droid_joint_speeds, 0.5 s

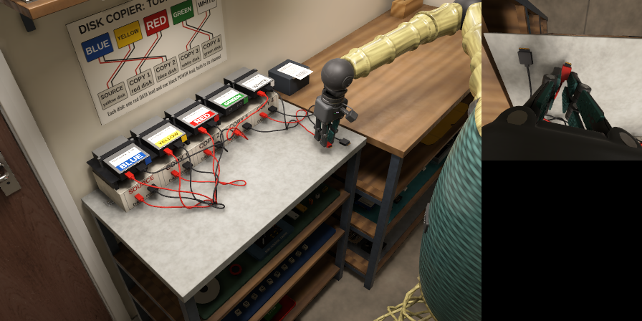R joints 132 86 41 139 -102 -83 -88, 480 -405 56, 11 -7 -99, 63 78 1, 14. Torso joints 579. Camera 310 626 861, 31 -69 -65, -93 -35 -7

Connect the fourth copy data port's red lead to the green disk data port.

[0.06, -0.35, 0.20, -0.22, 0.45, -0.16, 1.60, 1.00, 0.002]
